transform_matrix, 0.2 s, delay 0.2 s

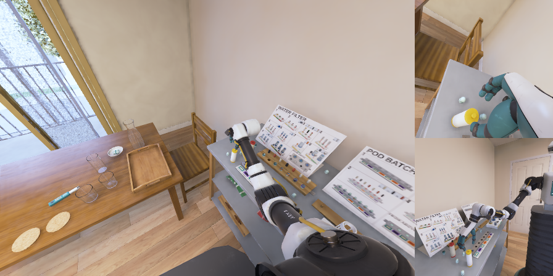R 581 -418 154, 0 0 -100, 98 -18 0, 48, tips 15 15 124, 24 78 126, 7 79 126, -10 40 66, -22 39 59. Base. Head -22 40. Camera 73 -35 723, 71 -29 -65, -38 -93 0
matrix: 0.181 0.983 -0.002 0.581 0.983 -0.181 -0.001 -0.418 -0.001 -0.002 -1.000 0.154; gripper: 0.048; thumb: 0.015 0.015 0.124; index: 0.024 0.078 0.126; middle: 0.007 0.079 0.126; ring: -0.010 0.040 0.066; little: -0.022 0.039 0.059
base: 0.000 0.000 0.000
head: -0.386 0.698

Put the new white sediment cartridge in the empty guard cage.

matrix: 0.181 0.983 -0.001 0.581 0.983 -0.181 -0.001 -0.420 -0.001 -0.001 -1.000 0.142; middle: 0.006 0.079 0.126
base: 0.000 0.000 -0.001
head: -0.387 0.698
